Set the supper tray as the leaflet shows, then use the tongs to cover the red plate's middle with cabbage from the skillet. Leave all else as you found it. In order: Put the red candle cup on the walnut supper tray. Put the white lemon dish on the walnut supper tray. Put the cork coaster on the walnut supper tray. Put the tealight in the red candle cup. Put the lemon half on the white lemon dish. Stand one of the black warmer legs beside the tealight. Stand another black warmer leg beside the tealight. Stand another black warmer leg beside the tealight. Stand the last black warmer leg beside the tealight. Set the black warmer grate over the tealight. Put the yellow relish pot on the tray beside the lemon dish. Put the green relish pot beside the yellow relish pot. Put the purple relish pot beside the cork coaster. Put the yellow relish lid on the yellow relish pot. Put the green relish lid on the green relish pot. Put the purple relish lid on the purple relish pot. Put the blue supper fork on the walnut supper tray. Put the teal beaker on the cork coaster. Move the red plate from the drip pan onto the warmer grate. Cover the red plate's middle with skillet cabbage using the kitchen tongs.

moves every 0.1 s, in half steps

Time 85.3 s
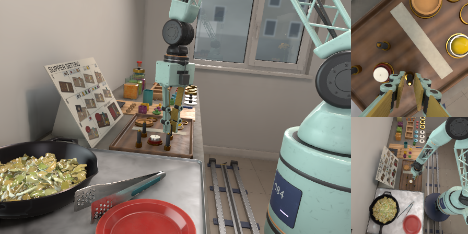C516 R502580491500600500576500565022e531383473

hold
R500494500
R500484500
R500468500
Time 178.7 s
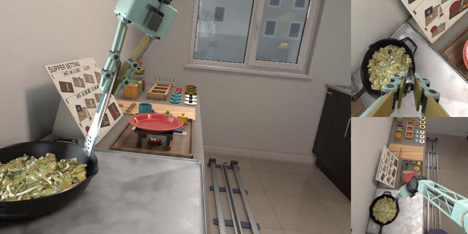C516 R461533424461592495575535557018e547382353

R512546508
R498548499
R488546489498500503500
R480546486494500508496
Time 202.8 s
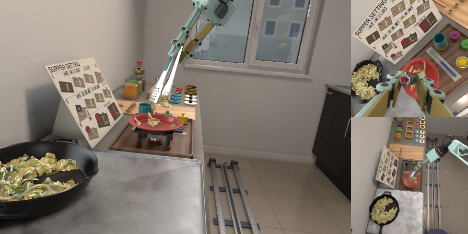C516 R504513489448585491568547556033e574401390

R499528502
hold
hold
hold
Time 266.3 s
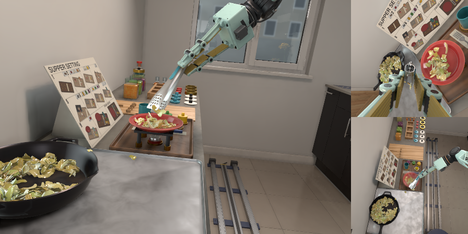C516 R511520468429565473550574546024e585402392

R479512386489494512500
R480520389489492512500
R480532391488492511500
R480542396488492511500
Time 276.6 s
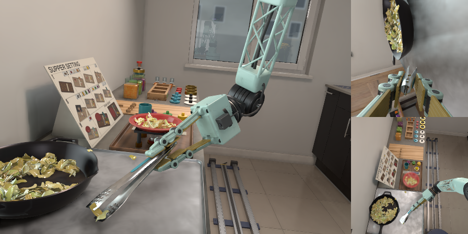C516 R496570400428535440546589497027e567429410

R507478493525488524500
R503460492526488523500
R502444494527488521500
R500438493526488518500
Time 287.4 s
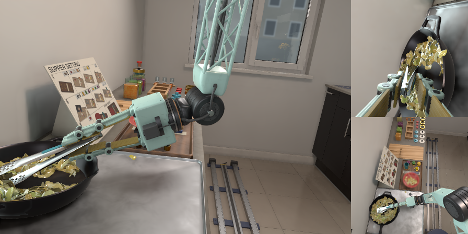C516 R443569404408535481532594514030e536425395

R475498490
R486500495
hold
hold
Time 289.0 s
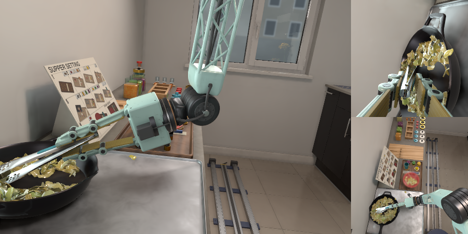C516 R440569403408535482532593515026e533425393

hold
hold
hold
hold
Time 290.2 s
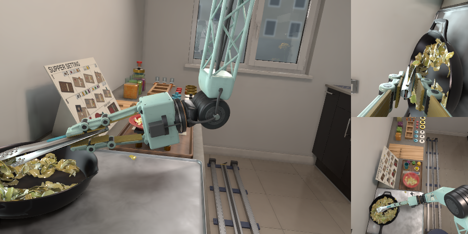C516 R447562406405524480522597511025e538428398

R540458516495500511500
R540458516496500509500
R539460517496500509500
R533466513496498509500
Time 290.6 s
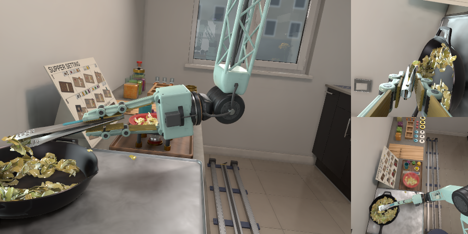C516 R455554409404517480516598508025e547424400

R522476510
R511486505499498504500
R504494501
hold
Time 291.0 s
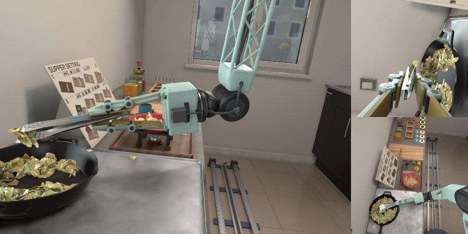C516 R457551410403516479514599508025e550423401

hold
hold
R500500500499500502500
hold
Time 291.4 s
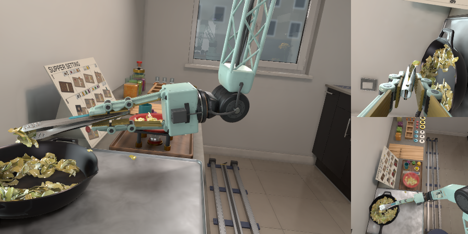C516 R457551410403515479514599507025e550424401

hold
hold
hold
hold
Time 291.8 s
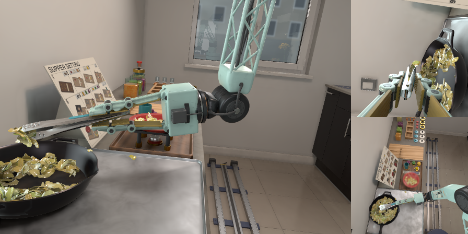C516 R457551410403515479514599507025e550424401

hold
hold
hold
hold
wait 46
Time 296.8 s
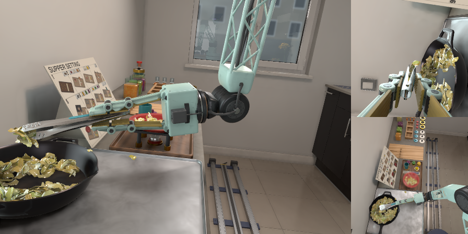C516 R457551410403515479514599507025e550424401

hold
hold
hold
hold
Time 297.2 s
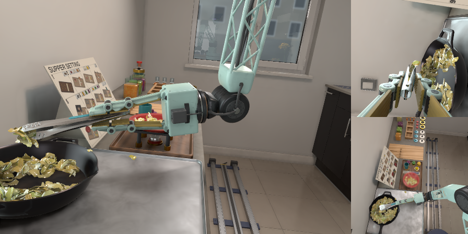C516 R457551410403515479514599507025e550424401

hold
hold
hold
hold
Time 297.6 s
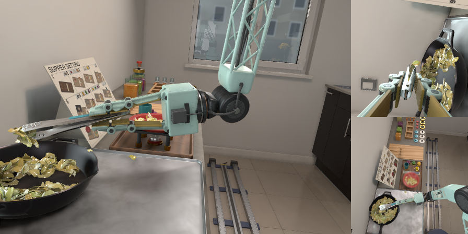C516 R457551410403515479514599507025e550424401

R504498508
R509496518500498500500
R520492538499492502500
R527488555499488502500
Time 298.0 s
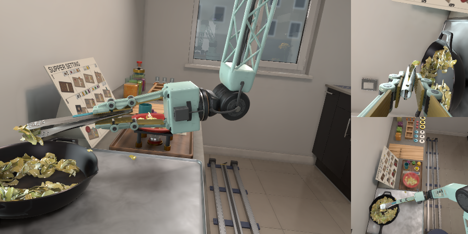C516 R459550414404515477513599508025e553425402

R535486575499486502500
R542484587499486502500
R545486597499484502500
R547484598498484503500
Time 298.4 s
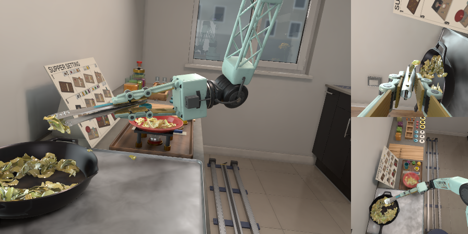C516 R468547432408515464512599508025e562430409

R546486595498488503500
R548488589498492503500
R552490580
R555490575501504503500
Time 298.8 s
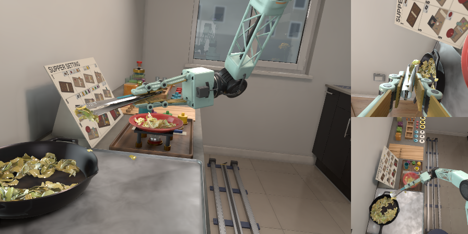C516 R479545451412514455512599508025e569440417

R558492571
R558494571502504501500
R558496571
R556496570
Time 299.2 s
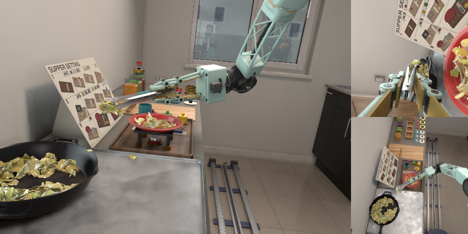C516 R491543467412515456513599509025e579446422

R556496573
R556496573499504502500
R558496571500504500500
R556496570
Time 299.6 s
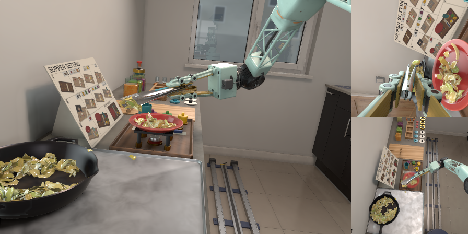C516 R504543482412517456514599509025e587456427

R556498573
R556500570501504503500
R552504565502504501500
R547510559503504499500
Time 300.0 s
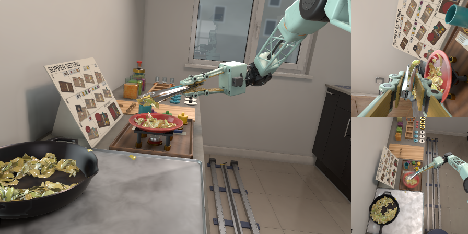C516 R516543497412518456515598510025e595468432

R537514552505504496500
R530514545507504493500
R522514535507504490500
R517516529506504492500
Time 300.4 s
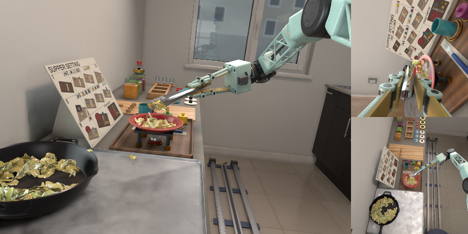C516 R523546507413526458522596515025e599477434

R512514518505502496500
R506512512502502497507
R503504507501502498500
hold
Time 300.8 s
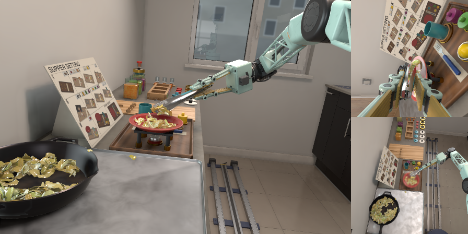C516 R525548510414530459526595517025e599479435

hold
hold
hold
R498498499501500498500
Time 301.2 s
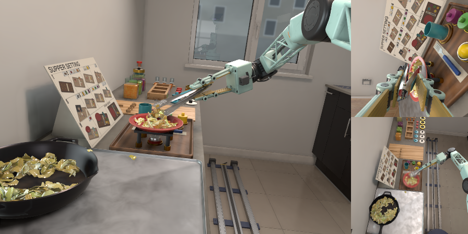C516 R525548510414530459526595517032e599479435

R492484494506500492500
R485468490511500484500
R475454483517500473500
R468450480518500466500
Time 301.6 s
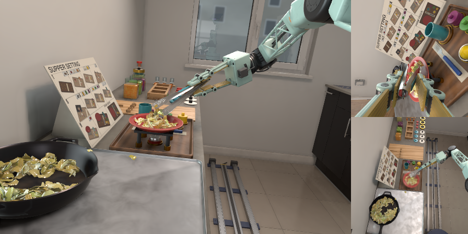C516 R522543508417541462535591523032e596464431

R462448478521498463500
R463450479521498463500
R469440481519498465500
R477432487519500469500
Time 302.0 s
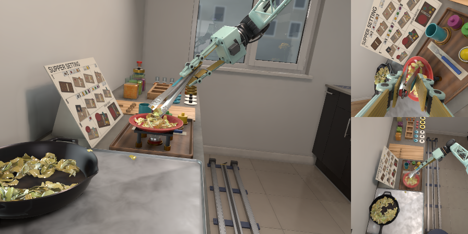C516 R515532504430565469555576535032e586438419

R486442493514500476500
R490460493510498482500
R494482498
R498492499501500498500
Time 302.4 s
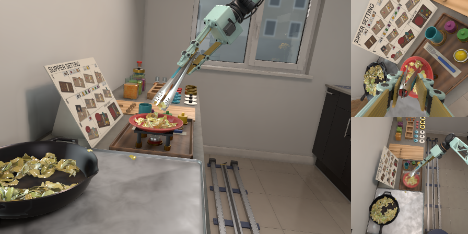C516 R512522502440576475564564541032e581426411

hold
hold
hold
hold
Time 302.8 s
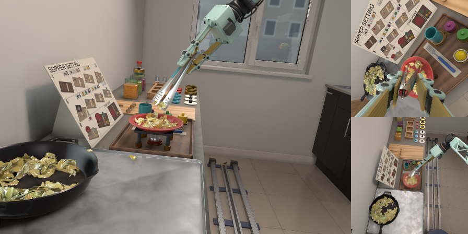C516 R512523502440576475565565541032e581426411

hold
R500500500500500500492
hold
hold
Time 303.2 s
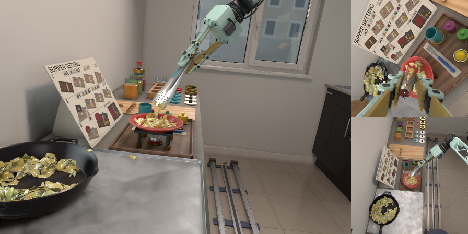C516 R512523502440576475565565541025e581426411

hold
R498496499
R499486497
R498476489
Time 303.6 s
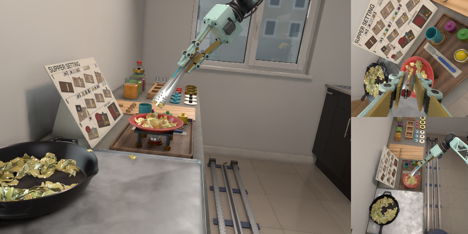C516 R512522502440576475565565541025e581426411

R496474468498496503500
R491478443494494505500
R486488418493492507500
R483494398492490509500
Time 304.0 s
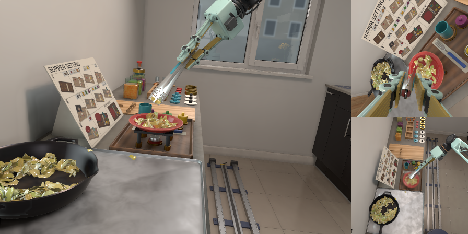C516 R510518491438573471561568541025e581418405

R481496390492490509500
R484498389490488508500
R482502388487488508500
R481508390487488508500
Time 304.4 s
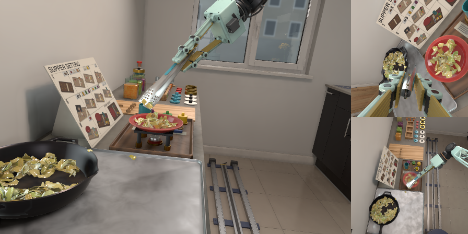C516 R506518467435567464553574541025e580406395

R481516390487486508500
R483526391489486509500
R482538395489486509500
R484546397487486508500
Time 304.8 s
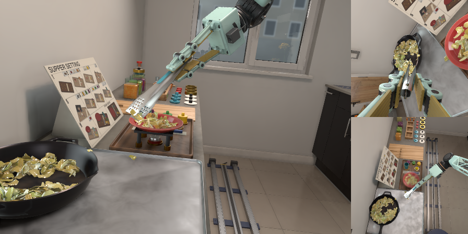C516 R503523444433559455545580539025e578402391

R484554404487486508500
R484562407489486509500
R485564409490488508500
R485566409490488508500
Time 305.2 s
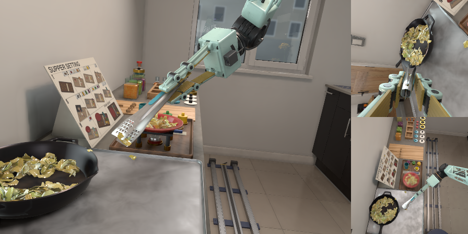C516 R499535424433551445536586536025e574405393

R487566410490488508500
R487568410490488508500
R485564412490488508500
R486562425489490505500
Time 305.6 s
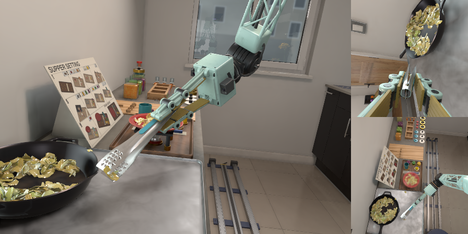C516 R496549405434543438528590533025e568412398

R491558450485498494500
R493554471481504485500
R495550489480510476500
R494548501478512472500
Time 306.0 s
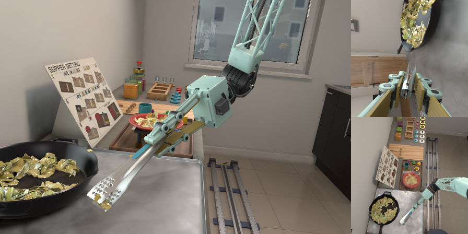C516 R494561397436540434536591520025e563421403

R494532505478514472500
R494520505479514474500
R494508505480516472500
R493506507480516472500
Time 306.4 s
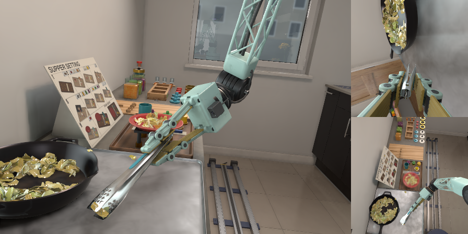C516 R493566399438542434555583501025e561424405

R491506506479516474500
R491506506479514474500
R491504506478514472500
R490502508478516472500
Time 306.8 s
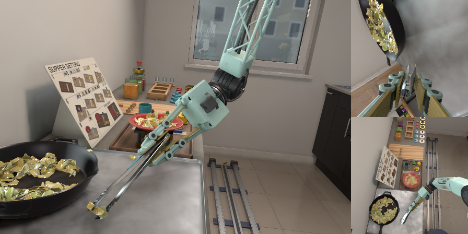C516 R491567400440544434570569482025e559424405

R493504507478516475500
R494502505478516475500
R493502507478516475500
R493502507478516475500
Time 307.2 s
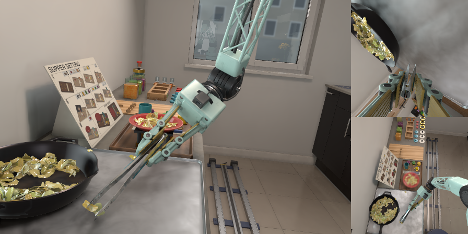C516 R489567401441545434579549463025e558425405

R494502505478516472500
R492502504478516472500
R492502504479514474500
R494504505478514475500
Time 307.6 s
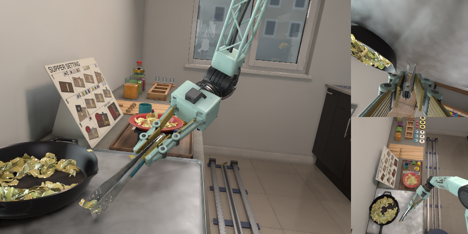C516 R488568403443546433582525448025e556426405

R492504504478516475500
R494508505480514476500
R495518507485510483500
R499534509491506489500
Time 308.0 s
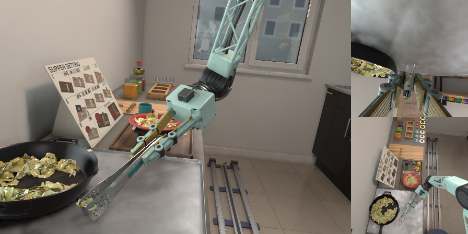C516 R487570404444546431579503438025e554429406

R504546508496504495500
R507554507
R507558507
R504554508
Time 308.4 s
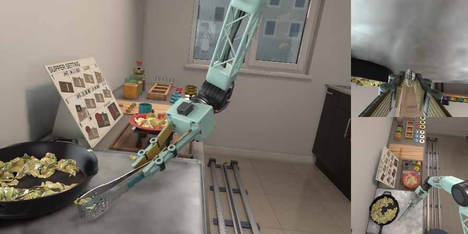C516 R488581406444546431578500437025e554438411

R504542505
R503526502
R502512501
R500504500501500498526
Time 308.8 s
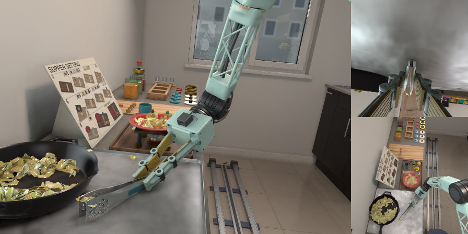C516 R488587406444546431578500437025e553443414

hold
hold
hold
hold
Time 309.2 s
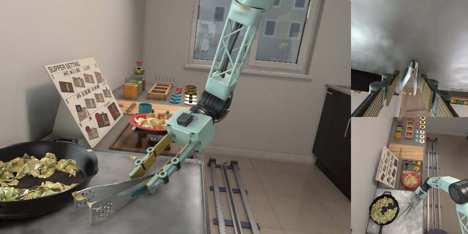C516 R488588406444546431578500437051e553443414

hold
hold
hold
hold
hold
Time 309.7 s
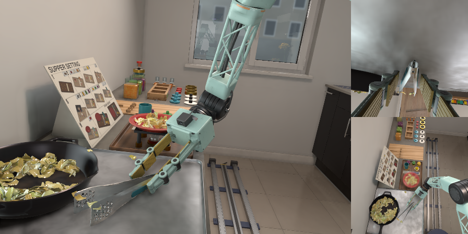C516 R488588406444547431578500437051e553443414

R500496500
R500488500
R502476501
R503456502
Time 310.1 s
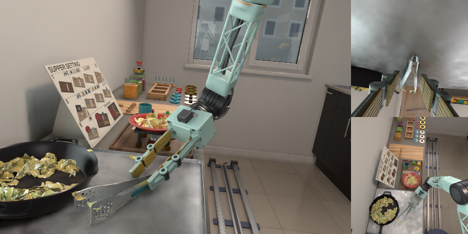C516 R488584406444547431578500437051e554441413

R507436507
R515420517
R521418529
R523426530
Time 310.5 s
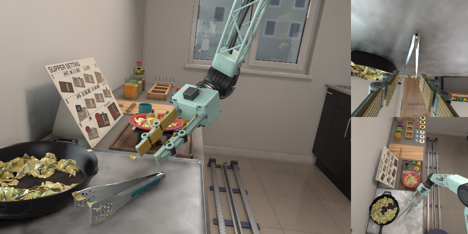C516 R492568411444547432577500437051e558430408

R522442525
R515460517
R508478510
hold
